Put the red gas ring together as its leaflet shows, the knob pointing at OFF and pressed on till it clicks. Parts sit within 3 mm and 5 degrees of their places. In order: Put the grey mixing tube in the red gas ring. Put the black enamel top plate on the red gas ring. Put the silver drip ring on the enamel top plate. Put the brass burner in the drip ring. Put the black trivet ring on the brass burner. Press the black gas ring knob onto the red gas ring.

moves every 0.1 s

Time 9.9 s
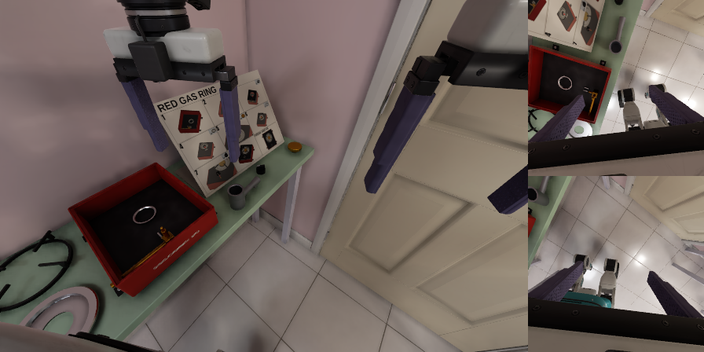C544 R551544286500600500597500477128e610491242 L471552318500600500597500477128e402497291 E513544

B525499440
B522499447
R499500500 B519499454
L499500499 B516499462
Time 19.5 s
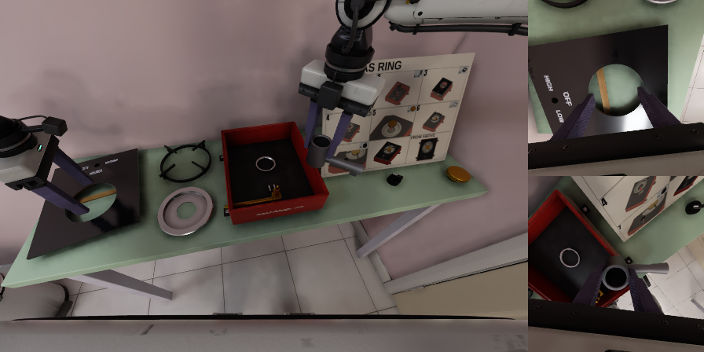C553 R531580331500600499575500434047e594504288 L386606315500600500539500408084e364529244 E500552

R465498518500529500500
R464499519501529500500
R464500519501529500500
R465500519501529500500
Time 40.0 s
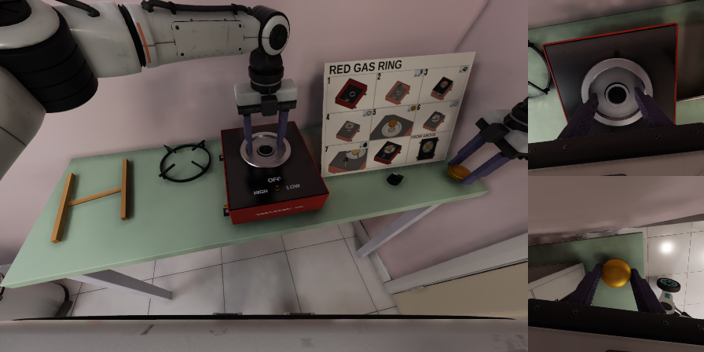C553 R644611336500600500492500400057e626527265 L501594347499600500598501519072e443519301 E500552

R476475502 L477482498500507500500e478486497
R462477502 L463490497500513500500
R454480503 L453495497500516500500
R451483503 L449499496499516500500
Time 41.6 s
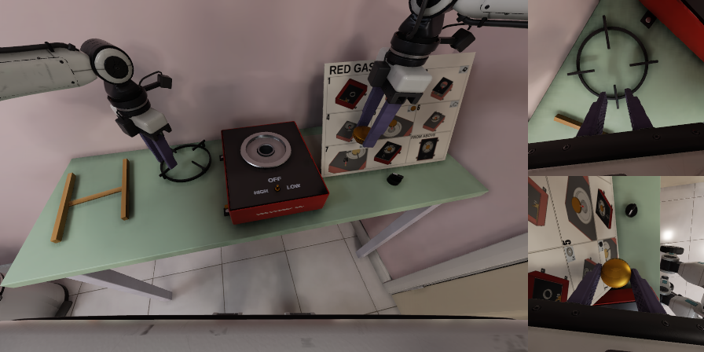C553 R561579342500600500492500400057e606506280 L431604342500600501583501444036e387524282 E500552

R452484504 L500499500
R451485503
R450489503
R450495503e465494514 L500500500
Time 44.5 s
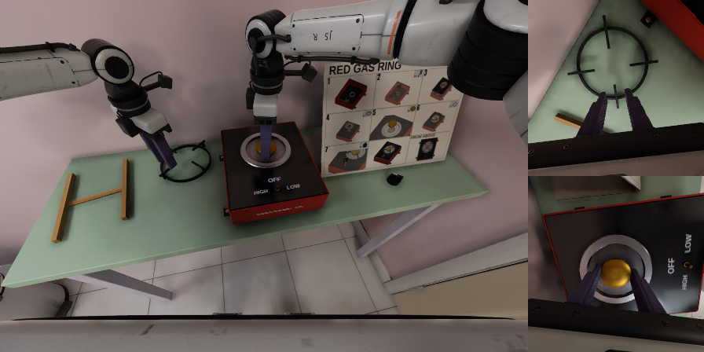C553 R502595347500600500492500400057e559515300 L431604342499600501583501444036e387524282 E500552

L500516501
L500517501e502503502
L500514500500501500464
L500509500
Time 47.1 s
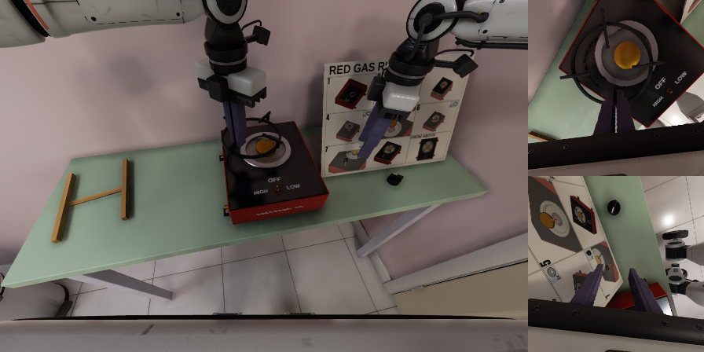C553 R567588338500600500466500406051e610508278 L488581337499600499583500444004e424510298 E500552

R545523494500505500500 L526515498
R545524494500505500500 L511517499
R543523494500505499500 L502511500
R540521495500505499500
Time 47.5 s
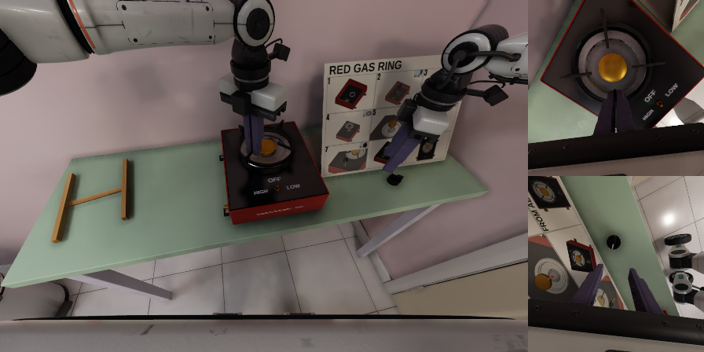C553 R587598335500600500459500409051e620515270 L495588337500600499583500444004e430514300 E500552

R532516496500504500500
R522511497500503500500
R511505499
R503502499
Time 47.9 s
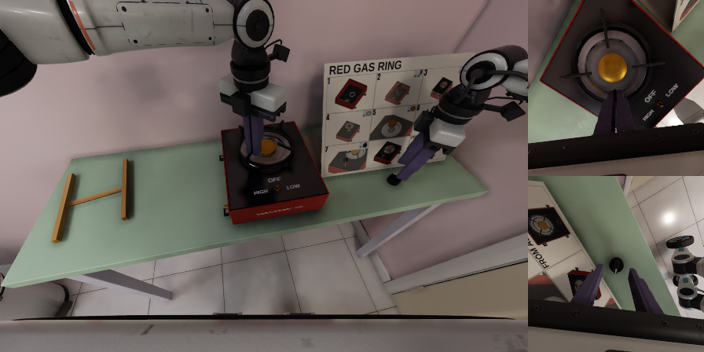C553 R597604334500600500455500411051e624519266 L495588337500600499583500444004e430514300 E500552

hold
R500500500
hold
L500502499
L499504499501500499500
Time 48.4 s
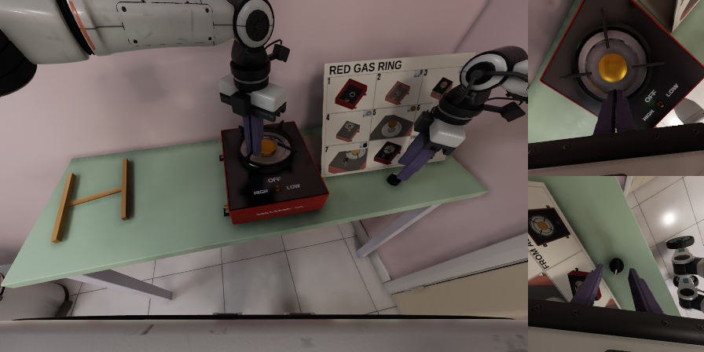C553 R597604334500600500455500411051e624519266 L495588337500600499583500444004e430514300 E500552

L499505499
L500505500
L500505500
L500505500
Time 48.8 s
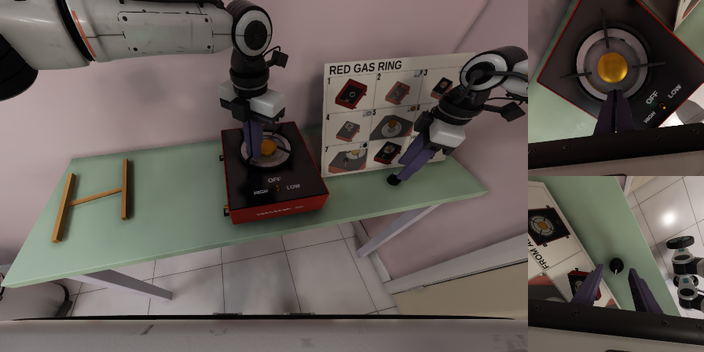C553 R597604334500600500455500411051e624519266 L495590336501600500583499444004e429515300 E500552

L500503500
hold
hold
R500508500 L500501500500500500522
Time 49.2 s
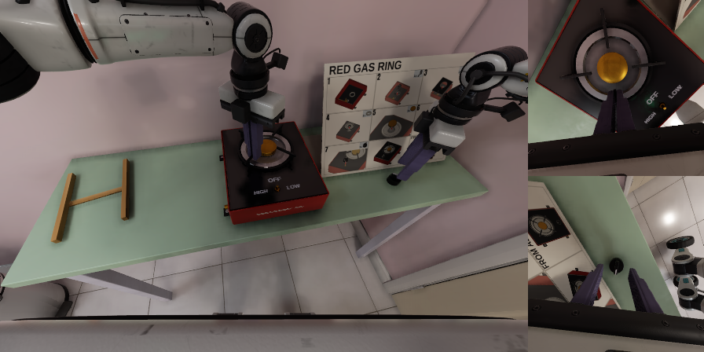C553 R597604334500600500455500411051e624519266 L495591336500600500583500444004e429516300 E500552

R500516499500501500500
R500517499
R499514500500500500460 L500500500
R500510500500500500460
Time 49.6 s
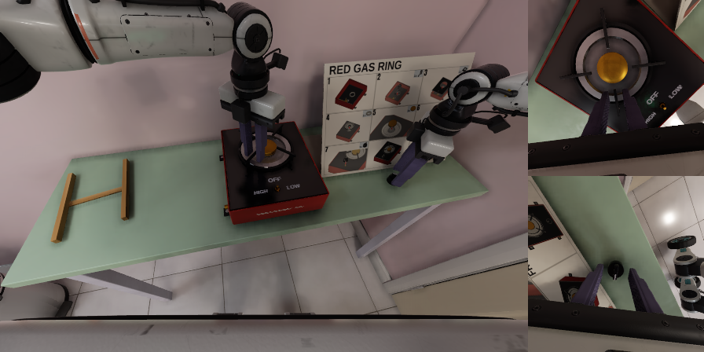C553 R597611333500600500454500411051e624521267 L495591336500600500583500444026e429516300 E500552

R500504501500500500460
R500501500
R500500500500500500460
R500501500500500500480
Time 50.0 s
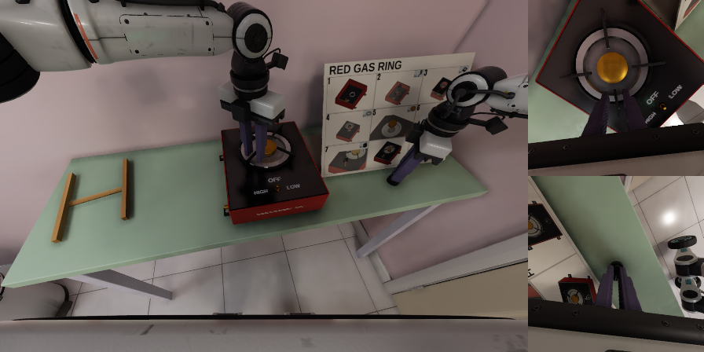C553 R597612334500600500454500411011e624522267 L495591336500600500583500444026e429516300 E500552

hold
hold
hold
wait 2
R497490499 L499490499
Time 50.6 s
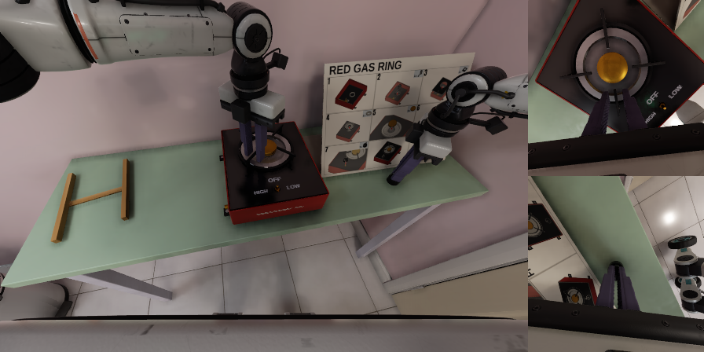C553 R597611333500600500454500411007e624522267 L495591336500600500583500444026e429516300 E500552

R491480497500501500500 L495479497500500500540e495487496
R477476494500506500500 L483476489500500500540e482483492
R463478491500512500500 L470480482500500500540e467486488
R455480490500514500500 L462488477500500500540e458491485
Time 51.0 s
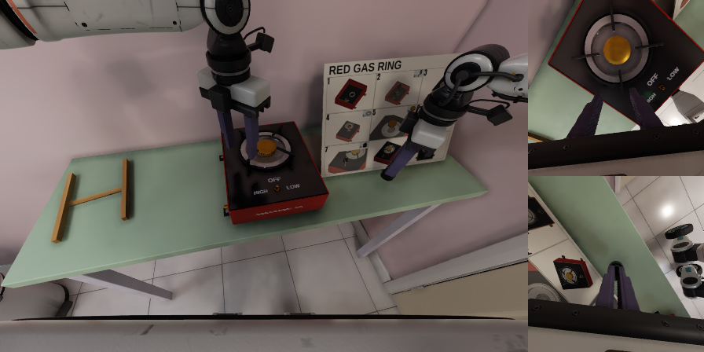C553 R585601331500600500443500418007e623517267 L485581331501600501583500444065e421510297 E500552

R453482489500514500500 L458493474499500500540e456494482
R452483489499514500500 L457495473499500501527
R452484489499514501500 L457496474
R452484488500514501500 L457496474
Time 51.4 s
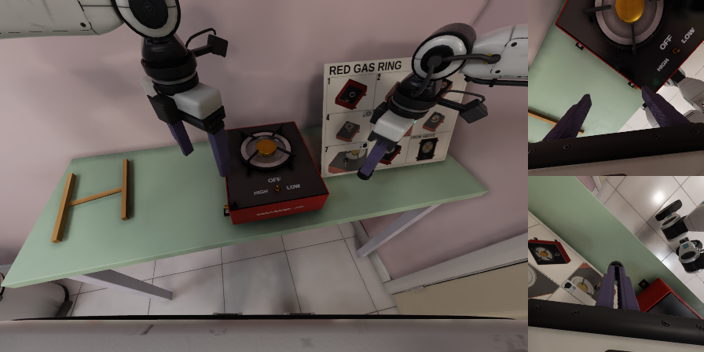C553 R563594326500600500427500432007e616511273 L466579319500600501583500444100e401508288 E500552

R452483488500514501500 L457496473
R453483489500514500500 L457496473e461504467
R453484489500514500500 L457496473e464505465
R452485488500515501500 L457496473e466509463
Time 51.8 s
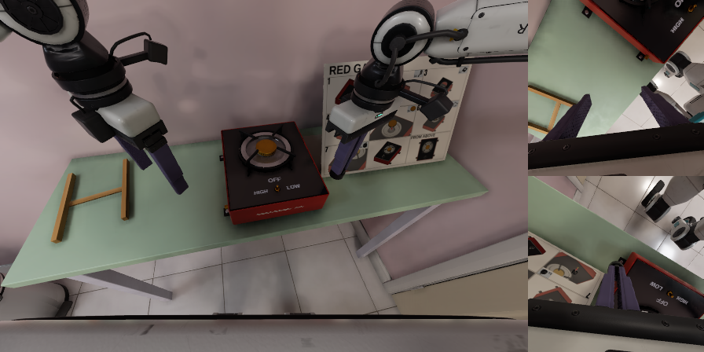C553 R545588321501600500415501447007e605504280 L450577309500600501583500444100e383511273 E500552

R452485489500515501500 L458496474e468512461
R451488489500514501500 L459496475
R451492488500514500500e461485512 L462496476
R453497489500515500500e460487510 L470497481
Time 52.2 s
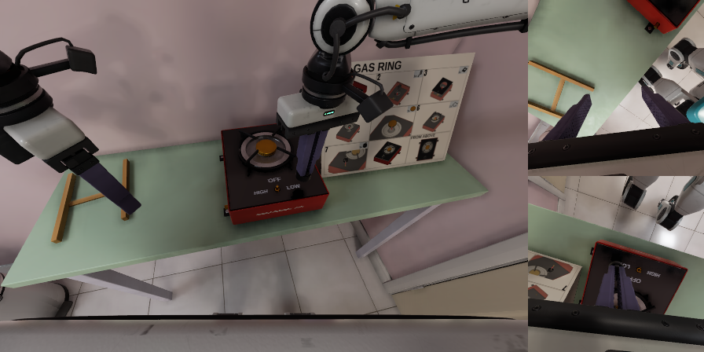C553 R523582316501600500406501467007e589497286 L432575298501600500583500444100e370517255 E500552

R457502490500514501500e464492509 L479498487
R470509494500509501500 L489499494
R484513496
R494509499500501501500
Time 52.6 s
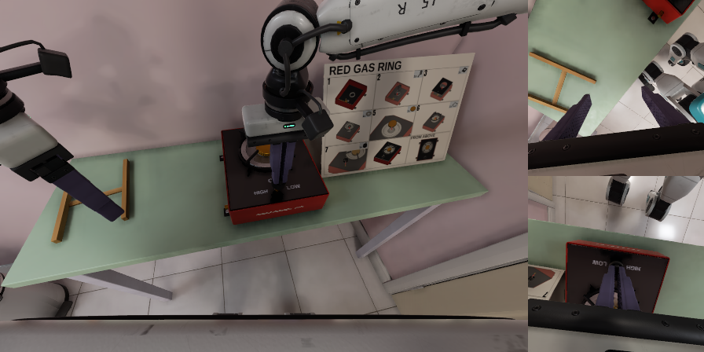C553 R509586313501600500402501481007e577496290 L426575294500600500583500444100e367520249 E500552

R499503500 L500500500
hold
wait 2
R500501501
R500503501
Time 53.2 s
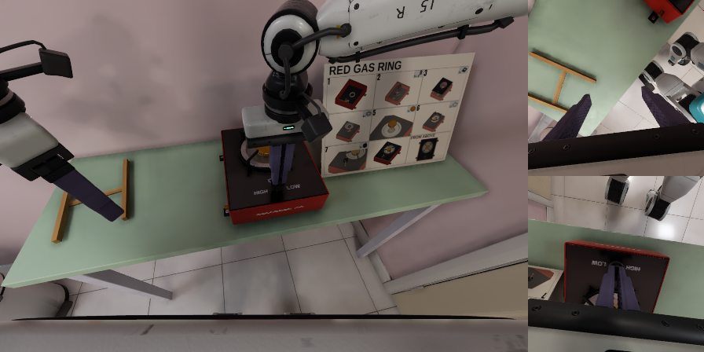C553 R509586313500600500402500481007e577497290 L426575294500600500583500444100e367520250 E500552

R499505501
R499506500
R500506500
R501506500
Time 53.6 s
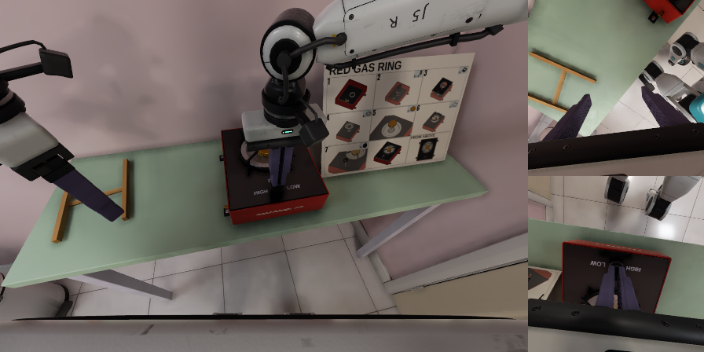C553 R508589314500600500402500481007e576497291 L426575294500600500583500444100e367520250 E500552

R501507500
R500509500
R500506500
hold
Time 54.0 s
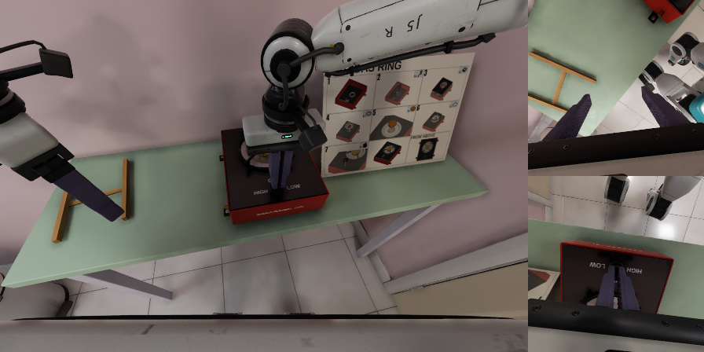C553 R508591314500600500402500481007e576498292 L426575294500600500583500444100e367520250 E500552

hold
hold
R500505500
R500507500
R500509500
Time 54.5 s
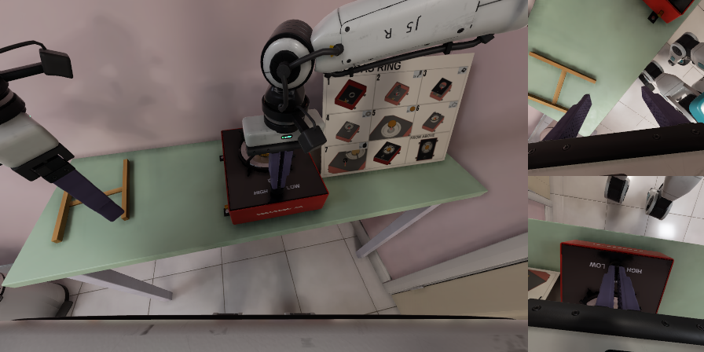C552 R508591314500600500402500481007e576499292 L426575294500600500583500444100e367520250 E500552

R500512500
hold
hold
R500506501
R500502501
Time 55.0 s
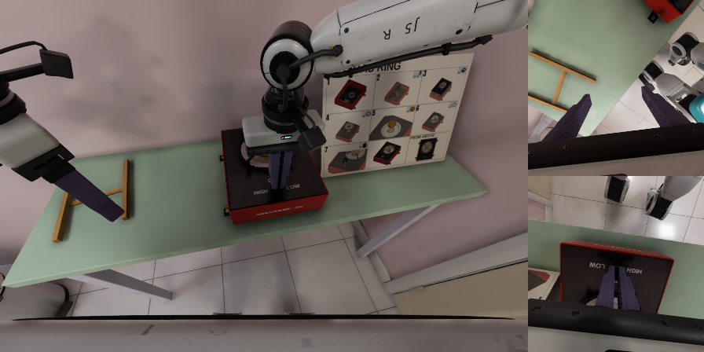C552 R508591314500600500402500481007e576499292 L426575294500600500583500444100e367520250 E500552

R500499501
R500498501
R500497501
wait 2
R500500500
hold
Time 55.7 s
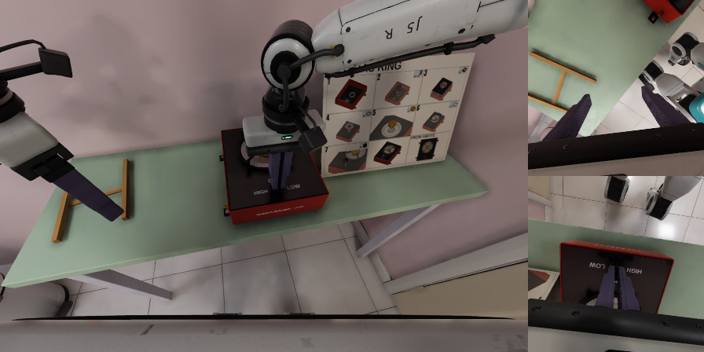C553 R508591313500600500402500481007e576499292 L426575294500600500583500444100e367520250 E500552

hold
hold
R500500500500500500525
hold
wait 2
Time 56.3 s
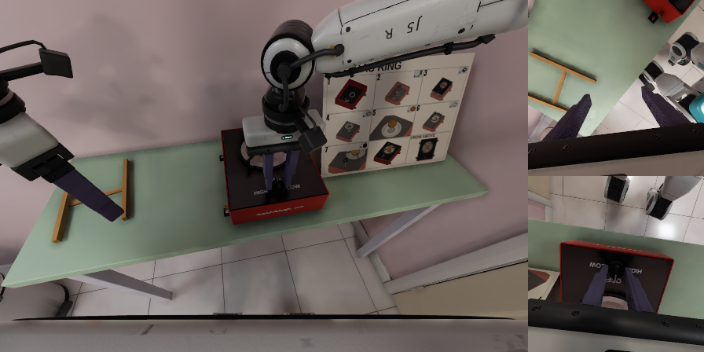C553 R508591313500600500402500481032e576499292 L426575294500600500583500444100e367520250 E500552

hold
hold
R501496500
R502484500
R508474501500500500540
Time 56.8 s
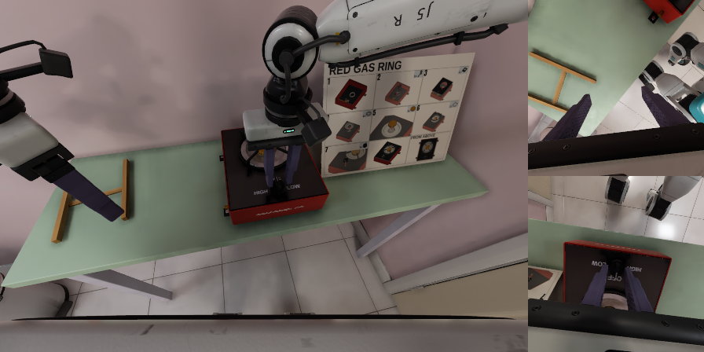C553 R509588313500600500402500481032e577497291 L426575294500600500583500444100e367520250 E500552

R520470503500500500540
R532471504500500500540
R541476505499500500540
R545481506499500500540
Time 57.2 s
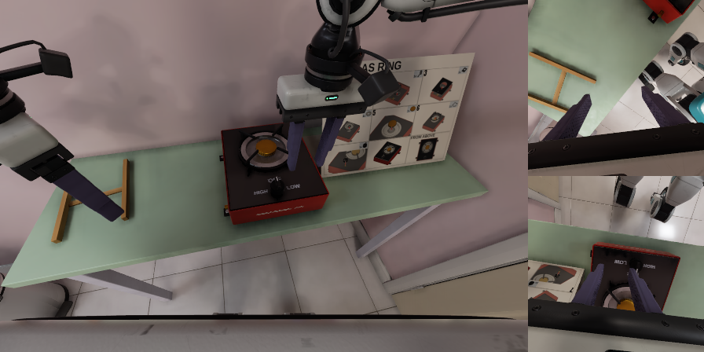C553 R525574316499600500402499481060e589494284 L426575294500600500583500444100e367520250 E500552

R546482506500500499540
R545482505500500499530e530499479
R543483505
R539485505
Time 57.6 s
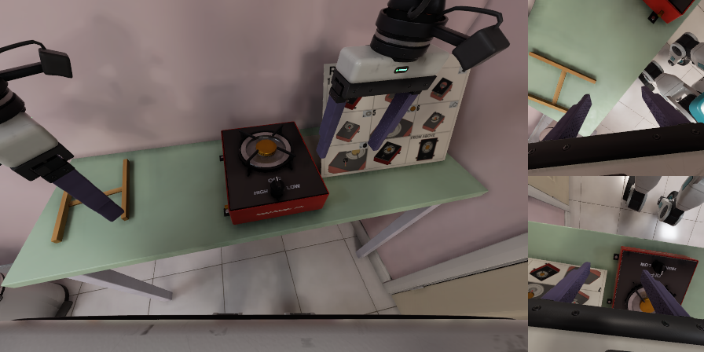C553 R544567318499600500402499481101e604495275 L426575294500600500583500444100e367520250 E500552

R530489504
R518493502
R508497501
hold
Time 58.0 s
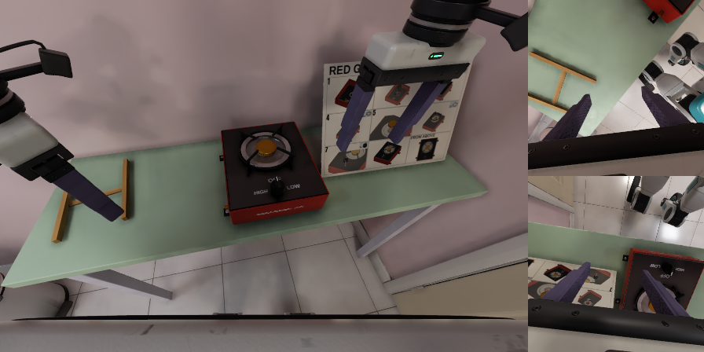C553 R551564318499600500402499481101e610496271 L426575294500600500583500444100e367520250 E500552

hold
hold
hold
hold
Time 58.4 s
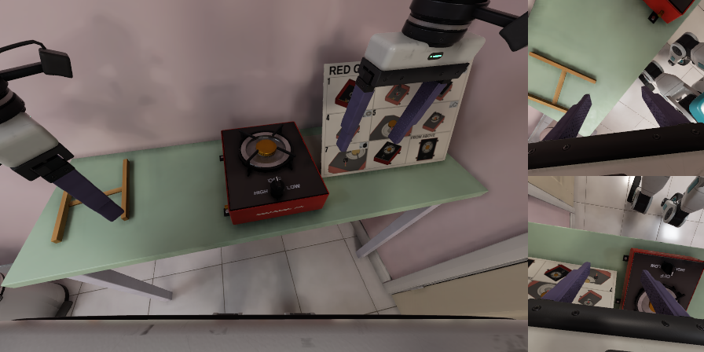C553 R551564318500600500402500481101e609496271 L426575294500600500583500444100e367520250 E500552

hold
hold
hold
hold
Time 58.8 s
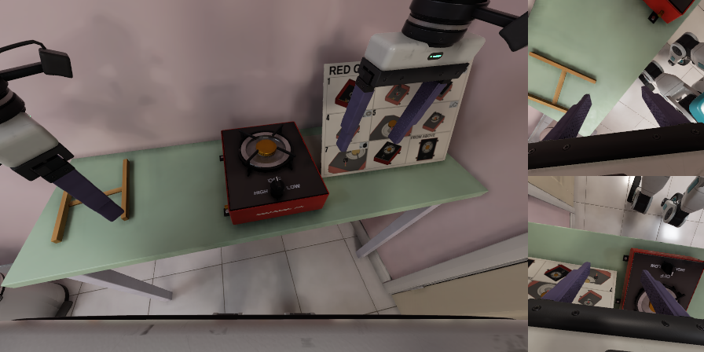C553 R551564318500600500402500481101e609496271 L426575294500600500583500444100e367520250 E500552

done
